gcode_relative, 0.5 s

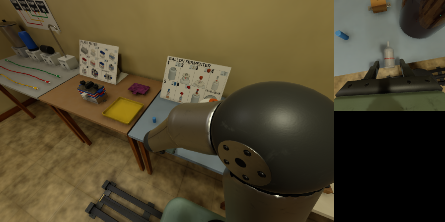R 320 300 58, 49 -6 -87, -11 -99 0, 58. Base. Camera 7 181 649, 64 27 -72, 39 -92 0

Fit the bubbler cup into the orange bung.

G91 G1 X5.7 Y-0.8 Z-10.1 A0.0 B0.0 C0.0 S52.3
